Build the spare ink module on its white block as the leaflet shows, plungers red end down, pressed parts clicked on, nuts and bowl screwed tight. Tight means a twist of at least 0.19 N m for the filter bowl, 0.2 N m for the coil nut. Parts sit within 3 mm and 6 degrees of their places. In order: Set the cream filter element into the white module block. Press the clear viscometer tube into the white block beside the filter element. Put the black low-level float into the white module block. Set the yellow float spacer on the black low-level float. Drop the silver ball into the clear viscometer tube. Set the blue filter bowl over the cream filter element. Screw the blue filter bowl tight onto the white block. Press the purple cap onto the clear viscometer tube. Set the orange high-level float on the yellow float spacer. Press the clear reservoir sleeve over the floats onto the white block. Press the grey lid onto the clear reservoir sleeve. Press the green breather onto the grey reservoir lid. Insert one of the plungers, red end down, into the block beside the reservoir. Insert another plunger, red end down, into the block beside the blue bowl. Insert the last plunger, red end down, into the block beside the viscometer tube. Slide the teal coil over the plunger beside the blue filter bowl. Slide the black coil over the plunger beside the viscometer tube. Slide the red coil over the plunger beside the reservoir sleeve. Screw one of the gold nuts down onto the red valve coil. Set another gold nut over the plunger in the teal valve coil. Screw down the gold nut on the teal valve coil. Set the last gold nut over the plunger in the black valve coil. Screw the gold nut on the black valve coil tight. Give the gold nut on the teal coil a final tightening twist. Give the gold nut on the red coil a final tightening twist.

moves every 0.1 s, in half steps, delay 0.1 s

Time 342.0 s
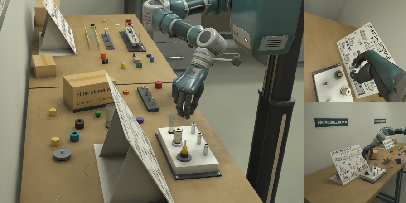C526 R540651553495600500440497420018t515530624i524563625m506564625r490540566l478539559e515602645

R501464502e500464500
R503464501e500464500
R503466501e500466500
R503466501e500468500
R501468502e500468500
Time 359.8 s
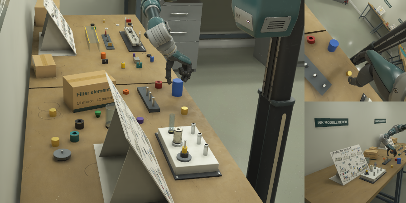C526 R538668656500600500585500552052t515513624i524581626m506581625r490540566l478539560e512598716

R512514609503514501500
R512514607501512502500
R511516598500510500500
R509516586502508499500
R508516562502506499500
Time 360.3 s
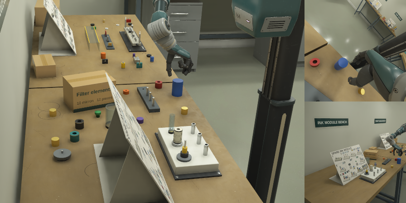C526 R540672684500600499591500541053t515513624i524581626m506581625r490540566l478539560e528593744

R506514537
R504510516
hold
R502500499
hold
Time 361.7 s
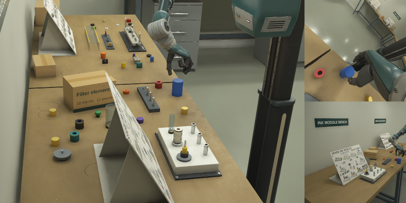C526 R541675694501600500592500539053t515513624i524581626m506581625r490540566l478539560e535592750

R504508498
R504516495
R506528494
R506538494
R506538494
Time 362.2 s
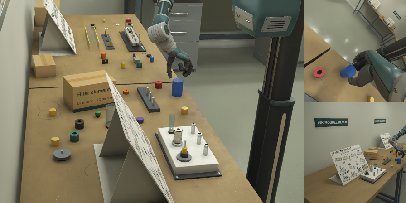C526 R542680693501600500592499539053t515513624i524581626m506581625r490540566l478539560e533594748

R503532496t500502500i500498500m500498500
R503524496t500505500i500495500m500495500
R504518498m500495500
Rt500505500i500495500m500495500
R502502499t500504500i500495500m500495500
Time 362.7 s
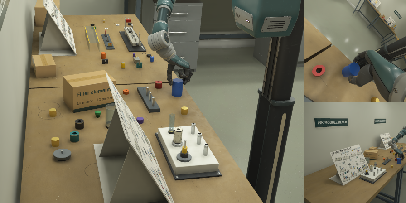C526 R542686692501600500592499539044t515517624i524576626m506576625r490540566l478539560e532597747

Rt500504500i500495500
Rt500505499i500497499m500498499
Rt501514497i499494498m500495498r500500497l501501498
Rt502522495i499491498m500491497
Ri499490498r500500497l501500497
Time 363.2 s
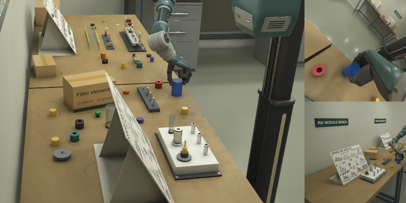C526 R542686692501600500592500539039t515519624i524574625m506574625r490540564l479539559e532597746

R502492492t502521495i499488498m499489497r500500497l501500498
R502482483501496502500l501500498
R501470459501484502500r500500497l500500498
R498464433500468500500
R496460407500452500500r500501497l500500498e432514409
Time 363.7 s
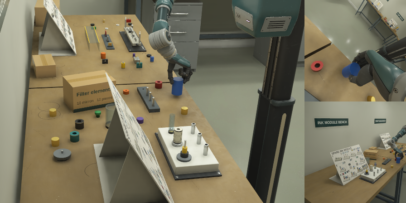C526 R542682687500600500589500546038t515520624i524573625m506573625r490540560l479540555e530597744

R497460395500440500500e424514382
R497464393501434502500r500501498l500501498
R498468397501430502500
R498470402500430500500i498489498r500501498l500501498e446480356
R500470405500430500500e453452351
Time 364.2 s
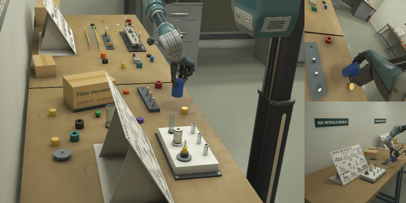C526 R540672659500600500545500589038t515520624i524573625m506573625r490541557l478541552e510600707

R497470409500430500500e466436351
R499472412500432500500t501521495m501490497r499502499l500501499e482434360
R497472413501432502500e496448378
R498474415501430502500e507466394
R498474415500430500500
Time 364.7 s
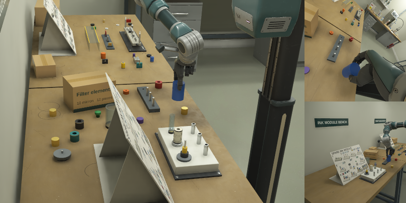C526 R539666638499600500491500600038t515520624i524573625m506573625r490543556l478542551e505587677

R498474415500430500500
R499472412500430500500
R498472411500430500500e522476434
R497472409498430501500e519502454
R499472408498430501500e513526473
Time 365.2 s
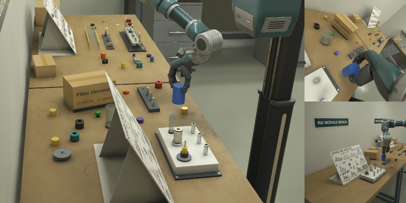C526 R537658613500600500429500571038t515520624i524573625m507573625r490543556l478542551e510581654

R498472406500432500500e513536477
R495470401500432500500e512530480
R496476398498436501500e513534482
R497482400498442501500e514540484
R496494407498452501500e517544482
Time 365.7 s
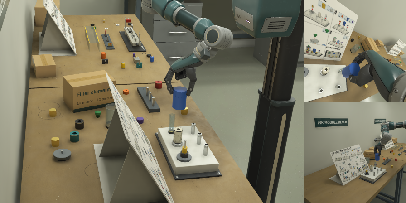C526 R536652590500600500403500525038t515520624i524573625m507573625r490543556l478542551e513587650

R496508416498462501500e519544481
R499524437498476501500e521552484
R499536460e520556491
R500538479e515544499
R501530493e509526500
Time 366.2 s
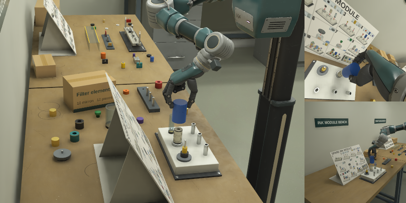C526 R535657573500600500400500502038t515520624i524573625m507573625r490543556l478542551e518599644

R501518502
hold
hold
hold
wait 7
R503508501
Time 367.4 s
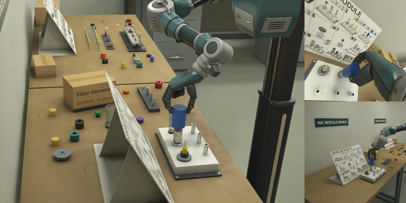C526 R535660573500600500400500502038t515520624i524573625m507573625r490543556l478542551e520603645

R504520500499500498500e507526505
R504536500e514544509
R503544501e515542508
R503544501e515540508
R503538501e516542509
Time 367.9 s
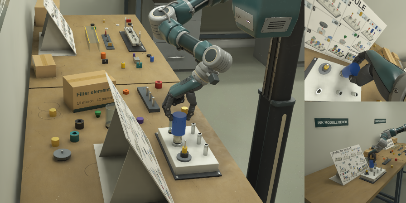C526 R536669573501600499400501502038t515520624i524573625m507573625r490543556l478542551e523611646

R501530502e513532507
R501518502e506516503
R503508501
hold
R502500499
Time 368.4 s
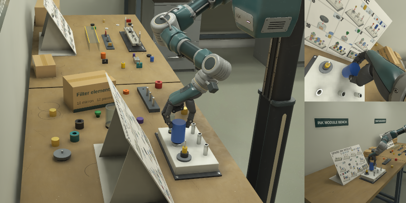C526 R536673573500600499400500502038t515520624i524573625m507573625r490543556l478542551e524616647

Rt503521495
hold
hold
hold
R503502501
R503506501
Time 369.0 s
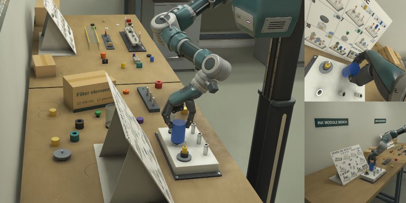C526 R536673573500600499400500502038t516520624i524573625m507573625r490543556l478542551e524616647

R503510501
R501510502
R501510502
R501510502
R503510501t501521495m499491498e507510501
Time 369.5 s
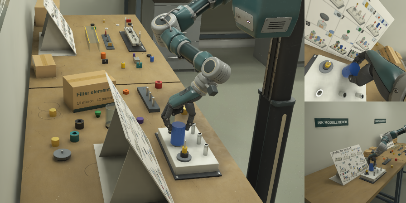C526 R535676573500600499400500502038t516520624i524574625m507573625r490543556l478542551e525617647

R503500501
R503498501
hold
hold
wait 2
R503500501500506500500
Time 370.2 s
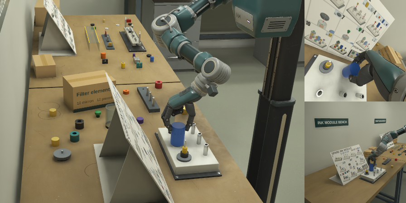C526 R535676573500600499400500502038t516520624i524574625m506573625r490543556l478542551e525617648

R504500500503534501500t500520496
R504500500503566501500t500515497i499492498m501493498
R504500500503582501500t500505499i500497499m500498499e544510447
R504500500500572500500t501500500i500501500m499500500e523476449
R503498501500504500500t501498500i500501500m499501500
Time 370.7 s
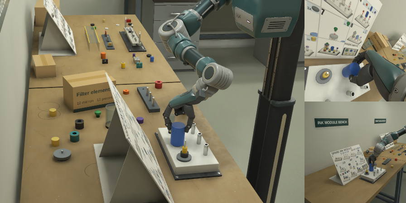C526 R536676573500600501411500545039t515520624i524575625m506574625r490543556l478542551e532620640

R501496502500428500500t501497500i499501500m500501500e458484540
R502498504499384498500t501497500i500501500m500501500e450516581
R502498504499376498500t500496500i500503500m500502500e454528601
R501498502500376500500m500502500e450506601
R500498500500378500500i500501500
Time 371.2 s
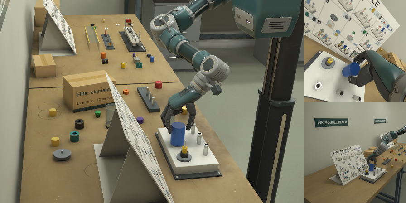C526 R536676573501600501403501476047t516516624i524578625m505577626r490543556l478542551e524618651

R500498500500378500500r500499502l500499501e444454586
R500498500500380500500t500503500i500498500m501497500r501497510l501497509
R503500501499386498500t500505500i500495500m501495500
R502498499499390498500i500495500m501495500
R502498499498420496500t499504500i499500500m500500499
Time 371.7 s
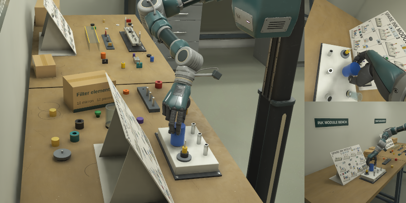C526 R536676574499600501473501404044t516518624i524577625m506576626r490540565l479539559e511606669

R502498499499462498500t499504500i499501500
R502498499499490498500t500504500i499497500m500496499
Rt501509498i500493499m500492498r500500498l500501498
Rt502515497i500490499m500489498r500500497l501500497
R502500499t501515497l501500497
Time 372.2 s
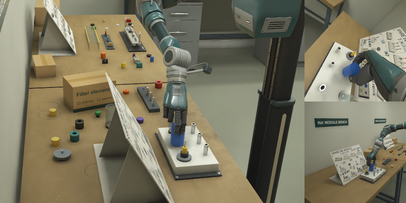C526 R536676573500600500500500400039t515521624i524575625m506576625r491540565l479539559e508596670

Rt501516497m500490498r500500497l501501497
R503500501500510500500t501511498i499495499m500493498r500500497l501500497
R503502501503546501500l500500498
R503502501501586502500r499500497l500500498
R503500501498610501500t501513498i499493499m500491498l500500498
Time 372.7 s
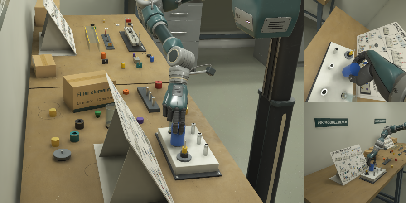C526 R536676573500600501480501402039t515521624i524574625m506575625r491540560l479539554e509600670

R502500499498620501500t501515497i499492499r500501497l500501498
R502502499501624502500t501516497m500489498r500501498l500501498e560576430
R502502499501626502500i498491498
R503502501501626502500r500501499l500501499
R503502501501626502500t501514497i499493499m500492498e568524407
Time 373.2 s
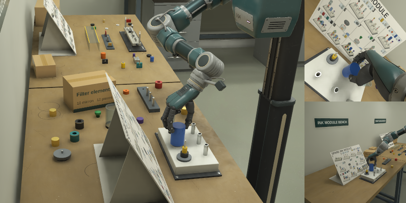C526 R536676573501600500405501470038t515521624i524574625m506575626r490541557l479541552e521620658

R504502503503622501500t500506499i500497500m500497499e554492406
R504502503503616501500t500500499i500501500m500501500r500499500l500499500e534456407
R504500503501556502500t500499500i500501500m500501500e501448447
R501500502501466502500t500498500i500502500m500502500e469466510
R502500504499400498500t500498500i500502500m500502500e453504566
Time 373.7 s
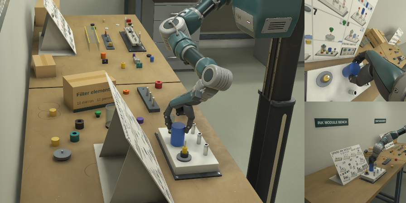C526 R536676573499600501411499546042t516519624i524576626m506577626r491540557l478540551e532617638

R503498505501378497500t500496500i500503500m500503500e454526597
R502498504500374500500m500502500e456524605
R500498500498374501500r500500501l501500501
R500498500498376501500r500499502l500500503
R500496500500380500500r500500505l500499503e445440576
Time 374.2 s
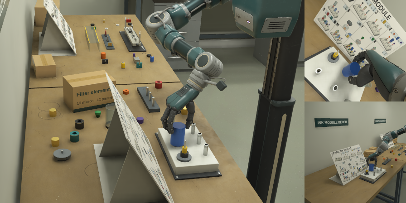C526 R536676573500600501424500436049t516515624i524579626m506579626r491540558l478540552e516614662

R502498499499384498500t499505501i499494500m500494500r499500509l500499507
R504498498499386498500l501499506
R502496499499402498500t500505500i499494500m500499500
R501496497499444498500t500501499i500498499m500498499
R504496498497480499500t501506498i500496499m500496498r500500499l500500499
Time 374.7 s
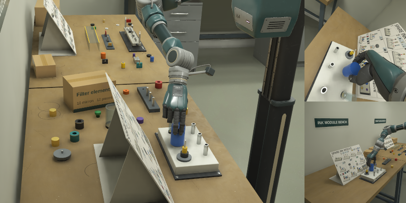C526 R535676574499600501496501400042t515520625i524576626m506577626r490540566l479539560e509599670

Rt500513498i499493499m500492498r500500497l500500497
R502498499t501518497i499491499m500491498l501500497
R502498499500512500500t501516497r500500497
R504500498502550499500t501517496i499490498m500490497r500500497l501501497
R502500499500588500500
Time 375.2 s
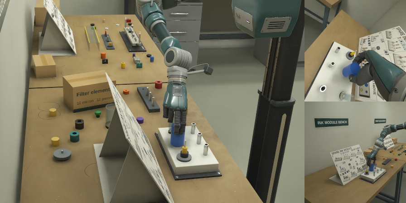C526 R536676573500600501493501400039t515521624i524574626m506575625r490540563l479539557e508597670

R502500499498612501500r500500497
R500500500499622503500r500501497l500500498
R502500499501626502500
R500500500501626502500m500491498r500501497l500500498e570566418
R500500500501624502500
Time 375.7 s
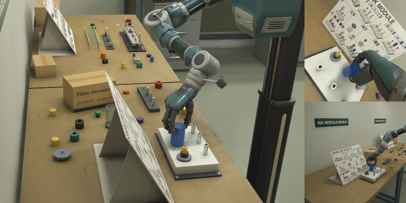C526 R536676573501600500412501452039t515521624i524574625m506575625r490541559l479540553e518617661

R501500502501624502500t501514497i499493499m500493498l500501499e567522408
R502500504501620502500t500506499i500498499m500497499r500500501e551488408
R504500503501612502500t500499500i500501500m500501500l500500501e530452412
R504498503501546502500t500499500i500501500m500501500e495442453
R501498502501456502500t500498500i499501500m500502500e465466514
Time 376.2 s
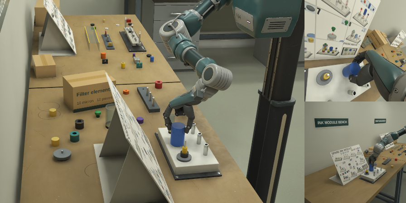C526 R536676573500600500414500550041t515519624i524576625m507576625r490541558l478540552e532620640

R500498504502394499500t500498500i500502500m500502500e453510570
R501498506501378497500t500497500i500503500m500503500e454528597
R502498504499376498500i500502500m500501500e452512602
R502498499498376501500t500498500r500500501l500500501e442478596
R502498499498376501500r500499504l500500502e443458589
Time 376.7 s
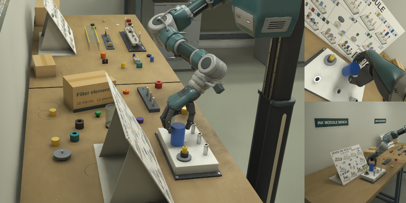C526 R536676573500600501408501462047t515516624i524579625m507579625r490541559l478540553e522618654

R502498499500378500500t500501500l501499506e449450579
R502498499499384498500t500505500i500495500m500495500r500500506l501499506
R502498499499388498500
R500496500499406498500t500504500i500495500m500495500
R502496499496446497500t500501500i500499500m500499500
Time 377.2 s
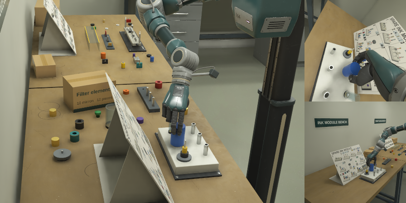C526 R535676574499600502492502400041t515520624i524577626m506576626r490540566l479539560e509599670

Rt500506499i499496499m500496499r500500499l500500499
R504498500499498498500t501513498i499493499m500494498r500500497l500500497
Rt501516497i499492499m500492498l501500497
Rr500500497
R504498498500516500500t502516496i499490498m500490497r500500497l501501497
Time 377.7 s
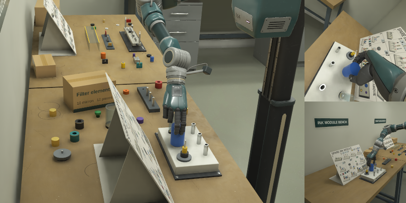C526 R535676573500600501500501400039t515521624i524576625m506575625r490540563l479539557e508597670

R504500500500554500500
R504500500500590500500t502517496r500500497l500500498
R504500498499614503500i499491499r500501497l500500498
R504500498499622503500
R502498499499626503500
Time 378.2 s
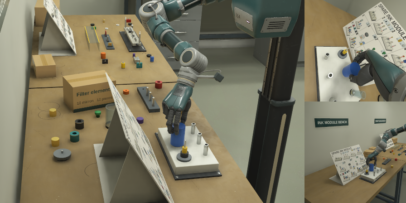C526 R536676573500600501439501420038t514522624i524575625m506575625r490541559l479540554e513611668

R502500499501626502500r500501498l500501498
R502500499501626502500
R503500501501626502500t502512498i499493499m500493499e564518407
R503500501501622502500t501504500i500498500m500498500r500500501l500499501e552488409
R503500501501610502500t500499500i500501500m500501500r500499501e531452413
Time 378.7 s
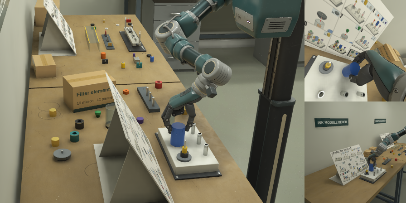C526 R536676573500600500402500518039t515521624i524575626m507575625r490542557l479541551e529623648

R503498501501538502500i500502500m500501500
R501498502500448500500t500498500i500502500m500502500e464472521
R500500504501392497500t500498500i500502500m500502500e449502570
R500498504502378499500t500497500i500502500m500503500e453524595
R501498502500376500500i500501500m500501500e452514602
